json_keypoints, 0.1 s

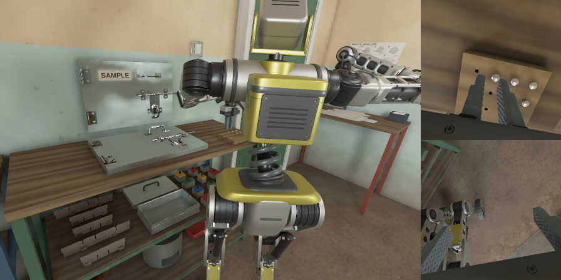R 292 -362 254, 0 0 -100, 0 -100 0, 110. L 512 57 65, -1 0 -100, 63 -78 -1, 18. Base. Camera -603 198 415, 93 -4 -36, -2 -100 6
{"right": {"points": [292.3, -362.0, 374.5, 292.2, -297.2, 254.4, 292.3, -427.2, 254.5]}, "left": {"points": [513.2, 56.4, 185.2, 524.4, 41.9, 65.1, 500.5, 71.5, 65.3]}, "base": [0.0, 0.0, 0.000]}

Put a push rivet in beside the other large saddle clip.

{"right": {"points": [292.2, -361.7, 374.5, 292.2, -296.8, 254.5, 292.3, -426.8, 254.6]}, "left": {"points": [514.8, 48.0, 175.2, 526.4, 32.9, 55.2, 502.6, 62.5, 55.2]}, "base": [-0.1, 0.1, 0.000]}
